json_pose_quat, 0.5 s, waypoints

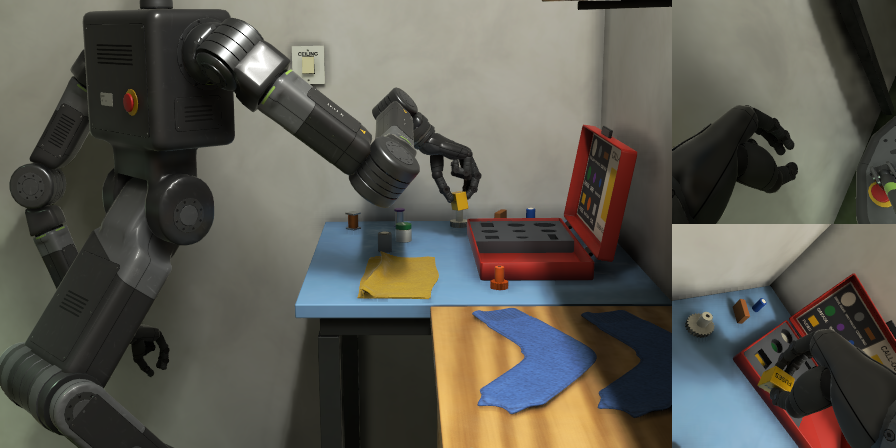R 522 -267 900, 7 -20 -98, 91 -39 14, 19, tips 15 30 124, 24 64 125, 6 64 125, -10 43 56, -22 42 51. L 72 254 488, 28 5 -96, -95 -16 -28, 16, tips 15 -31 124, 23 -62 125, 7 -63 125, -10 -40 66, -21 -39 59. Base. Camera -880 -1613 1274, 61 76 -22, 78 -63 -2
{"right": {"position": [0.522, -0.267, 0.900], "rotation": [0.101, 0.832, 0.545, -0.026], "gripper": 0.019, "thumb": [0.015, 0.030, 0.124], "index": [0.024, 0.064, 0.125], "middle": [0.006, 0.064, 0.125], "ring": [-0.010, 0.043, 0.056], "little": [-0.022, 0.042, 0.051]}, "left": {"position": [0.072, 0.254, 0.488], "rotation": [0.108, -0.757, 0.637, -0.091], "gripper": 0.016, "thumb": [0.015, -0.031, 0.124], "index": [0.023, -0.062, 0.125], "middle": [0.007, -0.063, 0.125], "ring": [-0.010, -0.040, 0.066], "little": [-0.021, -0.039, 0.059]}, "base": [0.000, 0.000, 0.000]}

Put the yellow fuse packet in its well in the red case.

{"right": {"position": [0.584, -0.285, 0.881], "rotation": [0.125, 0.909, 0.397, -0.029], "gripper": 0.005, "thumb": [0.015, 0.041, 0.121], "index": [0.023, 0.060, 0.124], "middle": [0.006, 0.059, 0.123], "ring": [-0.011, 0.042, 0.057]}, "left": {"gripper": 0.017, "thumb": [0.015, -0.031, 0.125], "middle": [0.006, -0.063, 0.126], "ring": [-0.010, -0.040, 0.065], "little": [-0.022, -0.039, 0.060]}}
